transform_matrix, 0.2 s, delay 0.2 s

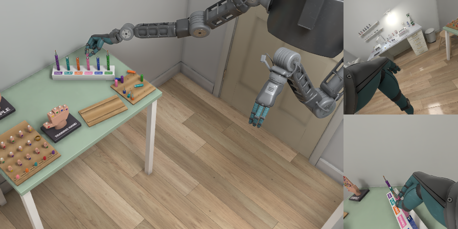R 368 -899 900, 79 -15 -59, -19 -98 0, 2, tips 15 34 124, 16 58 125, 7 44 65, -10 42 58. L 459 -3 1138, 0 0 -100, -100 0 0, 96, tips 15 12 123, 21 -106 124, 4 -106 125, -13 -107 122. Base. Camera 1549 177 2301, -58 -29 -76, -52 85 7
right matrix: 0.584 -0.188 0.790 0.368 -0.112 -0.982 -0.151 -0.899 0.804 -0.001 -0.595 0.900; gripper: 0.002; thumb: 0.015 0.034 0.124; index: 0.016 0.058 0.125; middle: 0.007 0.044 0.065; ring: -0.010 0.042 0.058
left matrix: 0.000 -1.000 -0.001 0.459 -1.000 0.000 0.000 -0.003 0.000 0.001 -1.000 1.138; gripper: 0.096; thumb: 0.015 0.012 0.123; index: 0.021 -0.106 0.124; middle: 0.004 -0.106 0.125; ring: -0.013 -0.107 0.122
base: 0.000 0.000 0.000

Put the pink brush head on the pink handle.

right matrix: 0.582 -0.188 0.791 0.368 -0.114 -0.982 -0.149 -0.899 0.805 -0.004 -0.593 0.895; gripper: 0.000; thumb: 0.016 0.040 0.122; index: 0.017 0.052 0.123
left matrix: 0.000 -1.000 -0.001 0.460 -1.000 0.000 0.000 -0.003 0.000 0.001 -1.000 1.138
